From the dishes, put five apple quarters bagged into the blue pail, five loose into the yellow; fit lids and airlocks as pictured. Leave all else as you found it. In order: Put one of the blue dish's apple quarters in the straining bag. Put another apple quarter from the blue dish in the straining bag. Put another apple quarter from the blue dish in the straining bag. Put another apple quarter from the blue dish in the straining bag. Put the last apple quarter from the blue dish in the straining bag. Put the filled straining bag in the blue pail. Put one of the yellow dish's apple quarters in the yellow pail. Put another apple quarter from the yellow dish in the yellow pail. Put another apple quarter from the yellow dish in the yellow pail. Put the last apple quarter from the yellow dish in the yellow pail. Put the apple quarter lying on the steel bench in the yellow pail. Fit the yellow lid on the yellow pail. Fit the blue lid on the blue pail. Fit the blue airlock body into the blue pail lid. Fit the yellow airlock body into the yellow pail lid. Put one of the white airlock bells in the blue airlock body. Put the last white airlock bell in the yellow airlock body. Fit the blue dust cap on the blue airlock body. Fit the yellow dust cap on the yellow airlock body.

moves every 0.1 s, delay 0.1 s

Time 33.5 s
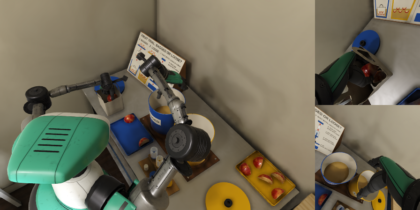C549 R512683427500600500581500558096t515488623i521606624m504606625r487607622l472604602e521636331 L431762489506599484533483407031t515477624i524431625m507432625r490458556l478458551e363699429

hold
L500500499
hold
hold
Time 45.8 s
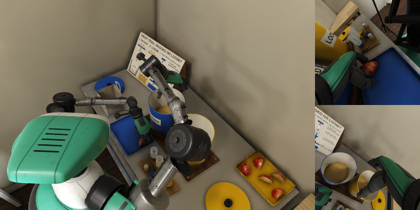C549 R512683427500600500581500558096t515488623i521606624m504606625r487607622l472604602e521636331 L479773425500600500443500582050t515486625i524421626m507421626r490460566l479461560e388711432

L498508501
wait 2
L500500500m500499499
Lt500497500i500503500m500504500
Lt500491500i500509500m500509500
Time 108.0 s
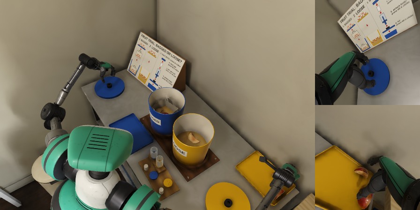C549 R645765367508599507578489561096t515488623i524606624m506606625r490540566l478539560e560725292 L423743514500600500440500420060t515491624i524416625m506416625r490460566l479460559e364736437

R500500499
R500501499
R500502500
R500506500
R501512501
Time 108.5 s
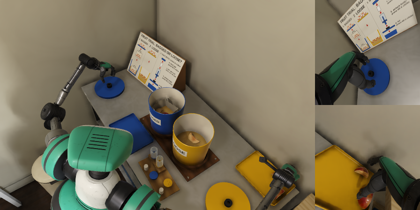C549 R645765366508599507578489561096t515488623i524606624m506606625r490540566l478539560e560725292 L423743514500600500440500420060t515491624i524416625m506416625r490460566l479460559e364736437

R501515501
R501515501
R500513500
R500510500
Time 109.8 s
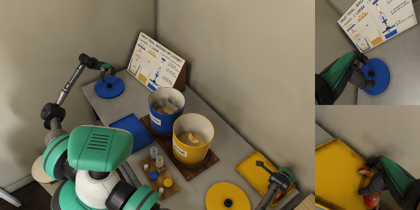C549 R644774366508599506578490561078t515500624i524592625m506594625r490540566l478539560e560727291 L423743514500600500440500420060t515491624i524416625m506416625r490460566l479460559e364736437

R498500498t500513500m500488500
Rt500503500i500494500m500500501r500500499
Rt500507500i500488500m500499500r500500498l501500498
R500501500499500501500t501512499i499485500m500497499r500500497l501500497
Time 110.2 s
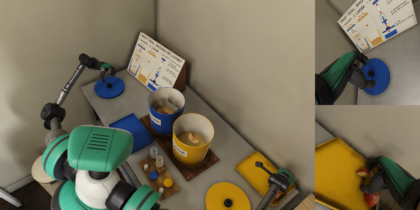C549 R644774365508600506578490561065t515511624i524596626m506585626r490540566l478539560e559727290 L423743514500600500440500420060t515491624i524416625m506416625r490460566l479460559e364736437

R500502500498499503500t501516498i499489500m500492498r500500497
R500503501497498504500t500499500i500500499m500497500r500500501l500500501
R500503500497499503500i501498500m500499501
R499502500498499502500i501496500m500500501
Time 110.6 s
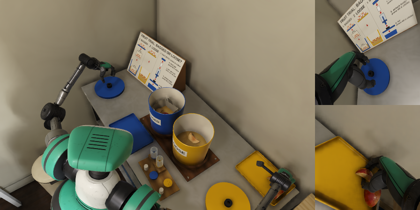C549 R644776365504600503578495563048t516520624i523586625m506580624r490540564l479539558e560727292 L423743514500600500440500420060t515491624i524416625m506416625r490460566l479460559e364736437

Rr500500501l500500501
Ri500495500
hold
Rt500502500i500498500m500497500
Rt500508500i500493500m500492500
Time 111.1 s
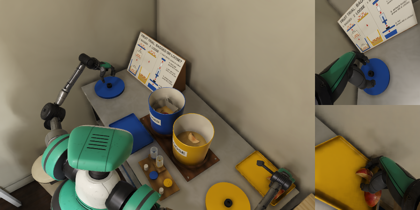C549 R643776365503600502577497563050t515515624i524580626m506580625r490540566l479539559e560727293 L423743514500600500440500420060t515491624i524416625m506416625r490460566l479460559e364736437

Rt500511500i500488500m500488500
Rt500511500i500488500m500488500
Rt500510500i500487500m500488500
Rt500502499i499499499m500500499
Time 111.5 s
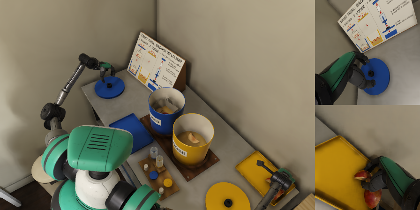C549 R643776365503600502577497563033t515522625i524570626m506570626r490540566l479539559e560727293 L423743514500600500440500420060t515491624i524416625m506416625r490460566l479460559e364736437

Rt500509498i499497499m500498498r500501498l500500498
Rt501517496i498495498m500496497r500500497l501500497
Rt502518496i499493498m500494498
Rt502518496i499490498m500491498r500500497l501501497
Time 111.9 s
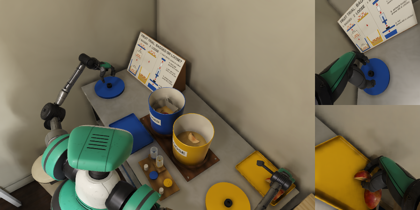C549 R643776365503600502577497563031t515523624i524569626m506569625r490540564l479539558e560727293 L423743514500600500440500420060t515491624i524416625m506416625r490460566l479460559e364736437

Rr500500497
Rm499491497l500500498
Rr500500497l500500498
R500498500
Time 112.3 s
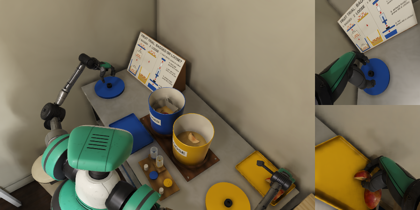C549 R643776365503600502577497563030t515523624i524569626m506568625r490540561l479540555e560727293 L423743514500600500440500420060t515491624i524416625m506416625r490460566l479460559e364736437

R500486500r500501497l500501498e500493500
R497471502
R482458508500499501500
R465455515499498502500r499501498l500501498
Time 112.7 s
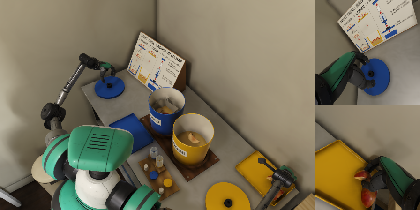C549 R642768366503600502577497563030t515523624i524569626m506568625r490541558l479541552e560725293 L423743514500600500440500420060t515491624i524416625m506416625r490460566l479460559e364736437

R456453519498497502500
R453455520498497503500
R452455521498496503500t501518495i499490497r500502499
R452455521498496503500
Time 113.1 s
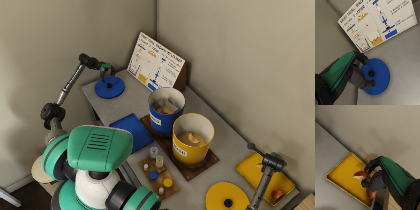C549 R624749373500600500575500567029t515524624i524569626m506567625r490542556l478541551e559722290 L423743514500600500440500420060t515491624i524416625m506416625r490460566l479460559e364736437

R452455521498496503500e502486509
R451455521497497503500e503484514
R451455522497497503500e501482519
R451457522497496503500
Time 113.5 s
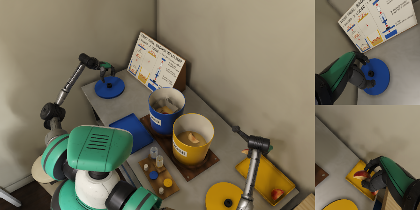C549 R604731381497600496571505570028t515524624i524568625m506567625r490543556l478541551e559717293 L423743514500600500440500420060t515491624i524416625m506416625r490460566l479460559e364736437

R450458522498496503500
R447462523498496503500
R444470524498496503500e498480525
R441479525497496502500e497482526
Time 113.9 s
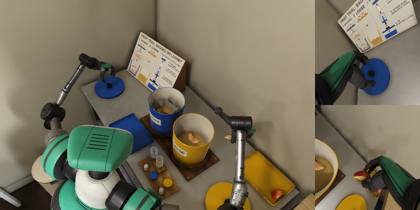C549 R582715390494600493567509574028t515524624i524568625m506567625r490543556l478541551e560710302 L423743514500600500440500420060t515491624i524416625m506416625r490460566l479460559e364736437

R439488526497497502500e496484525
R438495527498497502500e495485526
R438499526498496502500
R441503524498496502500
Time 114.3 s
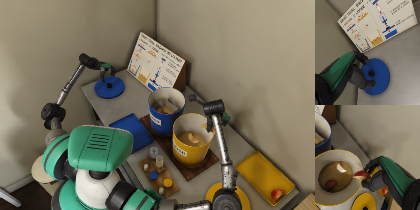C549 R556711401492599489563514577028t515524624i524568625m506567625r490543556l478541551e558702313 L423743514500600500440500420060t515491624i524416625m506416625r490460566l479460559e364737437

R457517518498497502500
R475533511
R490545505e506515496
R498550501e507517490
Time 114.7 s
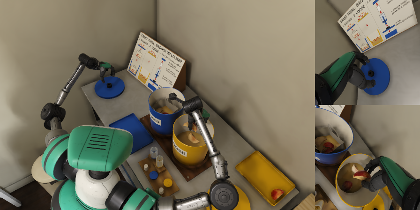C549 R540720407490599486560517578028t515524624i524568625m506567625r490543556l478541551e557702321 L423743514500600500440500420060t515491624i524416625m506416625r490460566l479460559e364737437

R500552499e507519489
R500552499e506519490
R500545500
R500534500
